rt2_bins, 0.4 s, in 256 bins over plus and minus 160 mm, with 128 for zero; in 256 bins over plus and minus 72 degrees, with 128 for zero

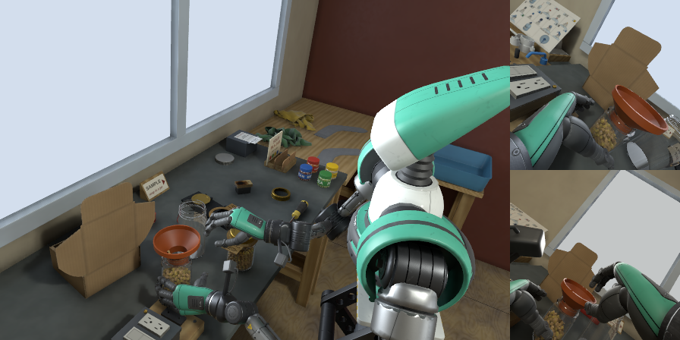R 448 37 203, 74 1 -67, 67 1 74, 27, tips 15 26 125, 24 68 125, 6 68 125, -10 40 66, -22 39 59. L 509 94 89, 47 -80 -37, -86 -51 1, 96, tips 15 12 123, 21 -106 124, 4 -106 125, -13 -107 122, -28 -104 102. Base. Camera 232 819 862, 15 -86 -49, -97 -23 11

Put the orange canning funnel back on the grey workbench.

0 144 128 114 127 129 128 182 128 128 128 128 128 128 128 128 128 128 128 128 128 128 128 128 128 128 128 128 128 0 128 128 128 128 128 128 128 128 128 128 128 128 128 128 128 128 128 128
